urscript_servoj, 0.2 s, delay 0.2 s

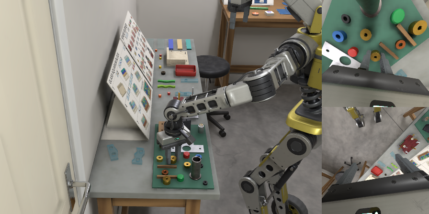R joints 132 7 -91 84 -49 97 -101, 339 36 363, 0 0 -100, 0 100 0, 110. L joints 52 104 -81 84 103 -64 -46, 245 630 23, 0 0 -100, 42 91 0, 26. Torso joints 418. Camera -366 1484 889, 53 -67 -52, -78 -62 1
servoj([2.3051, 0.1268, -1.5964, 1.4704, -0.8498, 1.7013, -1.7574]) # right
rq_move(0) # right
servoj([0.9139, 1.8131, -1.4119, 1.4716, 1.7891, -1.1139, -0.8106]) # left
rq_move(195) # left
set_torso([0.418])

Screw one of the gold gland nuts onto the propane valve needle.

servoj([0.9263, 1.8643, -1.2853, 1.6340, 1.7369, -1.2273, -0.5753]) # left
rq_move(254) # left
